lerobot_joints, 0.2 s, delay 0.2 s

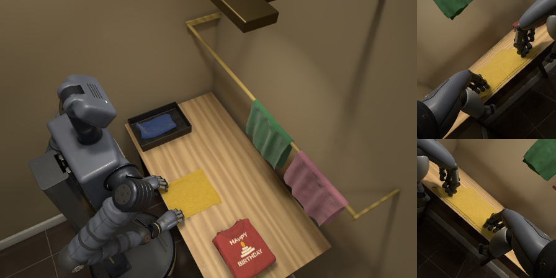R joints -55 -3 -1 109 -39 10 33, 228 -174 803, 43 5 -90, 90 9 43, 42, tips 15 18 124, 21 75 125, 4 76 125, -13 76 122, -28 77 109. L joints -33 13 -44 102 -81 -26 78, 252 -13 803, 40 -16 -90, -84 33 -43, 42, tips 15 -19 125, 21 -75 125, 4 -76 125, -12 -76 121, -28 -78 109. Torso joints 835. Base. Camera -33 -696 2248, 38 45 -81, 80 -60 4
{"right_j1.pos": -55.0, "right_j2.pos": -3.3, "right_j3.pos": -0.6, "right_j4.pos": 109.5, "right_j5.pos": -39.0, "right_j6.pos": 9.9, "right_j7.pos": 32.7, "right_grip.pos": 44, "right_thumb_x.pos": 14.5, "right_thumb_y.pos": 18.3, "right_thumb_z.pos": 124.2, "right_index_x.pos": 21.0, "right_index_y.pos": 75.0, "right_index_z.pos": 125.4, "right_middle_x.pos": 4.1, "right_middle_y.pos": 75.6, "right_middle_z.pos": 125.3, "right_ring_x.pos": -12.6, "right_ring_y.pos": 75.5, "right_ring_z.pos": 121.7, "right_little_x.pos": -28.0, "right_little_y.pos": 77.4, "right_little_z.pos": 109.1, "left_j1.pos": -32.6, "left_j2.pos": 13.1, "left_j3.pos": -44.1, "left_j4.pos": 102.4, "left_j5.pos": -81.4, "left_j6.pos": -26.1, "left_j7.pos": 78.0, "left_grip.pos": 43, "left_thumb_x.pos": 15.3, "left_thumb_y.pos": -18.8, "left_thumb_z.pos": 124.6, "left_index_x.pos": 21.0, "left_index_y.pos": -75.0, "left_index_z.pos": 125.4, "left_middle_x.pos": 4.4, "left_middle_y.pos": -75.7, "left_middle_z.pos": 124.9, "left_ring_x.pos": -11.9, "left_ring_y.pos": -76.2, "left_ring_z.pos": 121.2, "left_little_x.pos": -28.0, "left_little_y.pos": -77.6, "left_little_z.pos": 109.1, "t1.pos": 834.9, "forward.pos": 0.0, "left.pos": 0.0, "turn_left.pos": 0.0}

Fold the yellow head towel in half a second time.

{"right_j1.pos": -55.0, "right_j2.pos": -6.3, "right_j3.pos": 2.1, "right_j4.pos": 105.1, "right_j5.pos": -33.6, "right_j6.pos": 19.4, "right_j7.pos": 25.6, "right_grip.pos": 37, "right_thumb_x.pos": 15.7, "right_thumb_y.pos": 23.1, "right_thumb_z.pos": 124.2, "right_index_x.pos": 21.0, "right_index_y.pos": 72.0, "right_index_z.pos": 125.5, "right_middle_x.pos": 3.9, "right_middle_y.pos": 73.8, "right_middle_z.pos": 125.5, "right_ring_x.pos": -12.6, "right_ring_y.pos": 69.3, "right_ring_z.pos": 121.7, "right_little_x.pos": -27.4, "right_little_y.pos": 71.1, "right_little_z.pos": 109.1, "left_j1.pos": -31.1, "left_j2.pos": 15.5, "left_j3.pos": -47.8, "left_j4.pos": 98.8, "left_j5.pos": -98.0, "left_j6.pos": -29.8, "left_j7.pos": 96.5, "left_grip.pos": 36, "left_thumb_x.pos": 15.4, "left_thumb_y.pos": -25.0, "left_thumb_z.pos": 123.5, "left_index_x.pos": 21.0, "left_index_y.pos": -72.1, "left_index_z.pos": 124.4, "left_middle_x.pos": 3.8, "left_middle_y.pos": -73.5, "left_middle_z.pos": 124.6, "left_ring_x.pos": -12.8, "left_ring_y.pos": -69.2, "left_ring_z.pos": 121.8, "left_little_x.pos": -28.0, "left_little_y.pos": -71.1, "left_little_z.pos": 109.1, "t1.pos": 835.1, "forward.pos": 0.2, "left.pos": 0.0, "turn_left.pos": 0.0}
